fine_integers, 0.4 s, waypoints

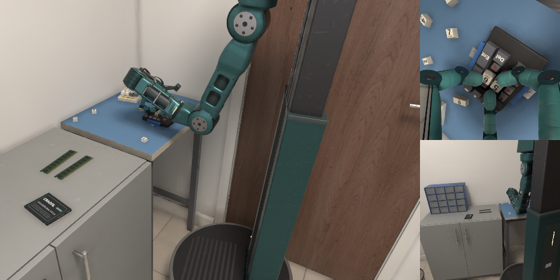R 390 -200 35, -9 -39 -92, 25 88 -40, 24, tips 0 -20 137, 17 10 136, -17 10 136. Base. Camera 43 939 632, 10 -85 -52, -98 -17 9
39003,-19981,3505,-4151,-30124,6305,2368,0,-2045,13675,1747,1008,13636,-1715,990,13580,0,0,0

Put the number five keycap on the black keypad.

41260,-19035,5833,-3479,-30915,7154,2945,0,-2247,13676,1947,1109,13636,-2124,1295,13797,18,0,-6
